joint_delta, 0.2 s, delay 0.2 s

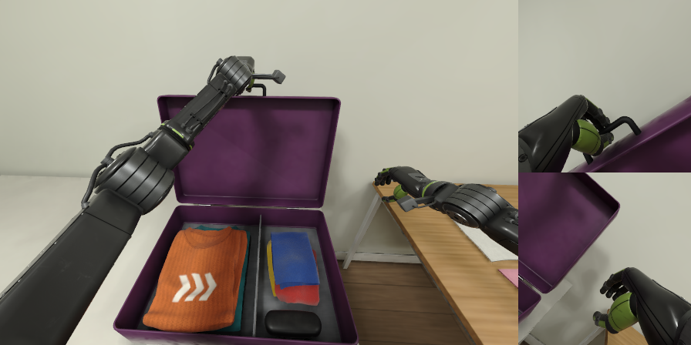R joints 33 76 -32 112 42 -39 41, 554 -373 306, 47 3 -88, 88 8 47, 34, tips 15 22 125, 21 71 125, 4 71 125, -12 72 122, -27 73 109. L joints 93 -1 -53 40 13 -46 44, 802 31 549, 71 -3 -70, -70 3 -71, 0, tips 15 -34 124, 22 -48 124, 4 -49 124, -13 -51 122, -28 -52 110. Torso joints 473. Base. Head 0 36. Camera 114 -2 697, 81 0 -59, 0 -100 0

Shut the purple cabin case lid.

R499501500501500501501501t500500500i500500500m500500500r500500500l500500500 L487549477628509422533500t503476491i498510495m500503499r501503498l501503499 B500500500 E500501
